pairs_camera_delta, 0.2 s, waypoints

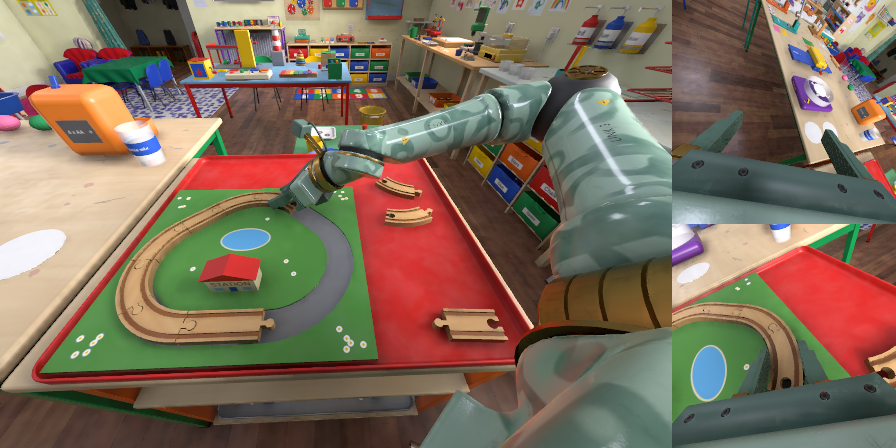R -117 -58 477, -75 23 62, 35 -66 66, 39. L -467 207 -151, -74 4 67, 33 -85 41, 110. Base. Head -40 45. Camera 1066, 0 -71 -70

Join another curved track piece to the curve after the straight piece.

R: position x=+0 y=+0 z=+1 rotation rx=+0.1 ry=+0.0 rz=+0.0 grip=+14 | L: position x=+0 y=+0 z=+0 | base forward=+0 left=+0 turn_left=+0.0
